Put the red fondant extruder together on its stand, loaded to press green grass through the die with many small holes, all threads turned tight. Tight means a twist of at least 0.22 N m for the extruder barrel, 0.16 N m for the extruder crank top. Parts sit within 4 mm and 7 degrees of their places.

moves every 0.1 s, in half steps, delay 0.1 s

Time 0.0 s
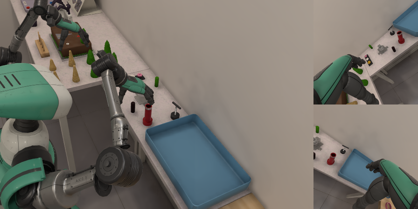C542 R493687459500600500592500540096t515488623i521606624m504606625r487607622l472604602e489664368 L422684544500600500409500459096t515512623i521394624m504394625r487393622l472396602e349703538

hold
R498494499 L498494499
R496480498e503494504 L496480498e505490503
R496462498501500498500e500482504 L495464497501500498500e504474505
R495446497e497470505 L495448497e504458502
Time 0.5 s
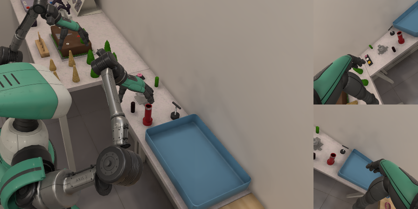C542 R493683459500600500592500540096t515488623i521606624m504606625r487607622l472604602e489662369 L422680544501600500409501459096t515512623i521394624m504394625r487393622l472396602e350700539

R495444497e493464505 L496446498e504450502
R498450499e492464503 L499450497e500450500
R502462501e493466501 L500462500e495458497
R502466501e494466499 L502464501e493460496
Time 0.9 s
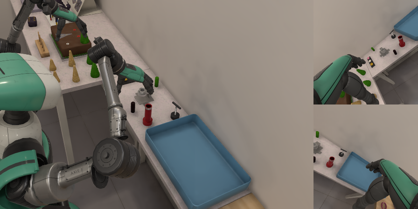C542 R492673458501600500592499540096t515488623i521606624m504606625r487607622l472604602e487655370 L421670543501600500409501459096t515512623i521394624m504394625r487393622l472396602e350691539

R502460501e492462498 L502458501e493454496
R500456500e492460498 L501456498e493450496
R501456498e492460498 L501456498e493450496
R503458499e492460498 L502456501e493450496
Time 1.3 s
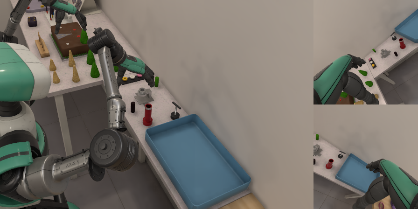C542 R492664458501600500592499540096t515488623i521606624m504606625r487607622l472604602e485647370 L421661543501600500409501459096t515512623i521394624m504394625r487393622l472396602e349681538

R504466502e494462499 L504462502e493454496
R504476502499500502500e496468500 L504474502e493464496
R504488502e500486500 L504488502499500502500e498482499
R502500501
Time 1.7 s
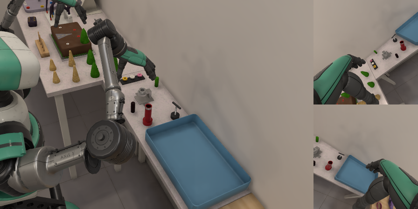C542 R493659459500600500592500540096t515488623i521606624m504606625r487607622l472604602e484641370 L422656544501600500409501459096t515512623i521394624m504394625r487393622l472396602e348674538

L502502501500500500500
hold
hold
R498496499
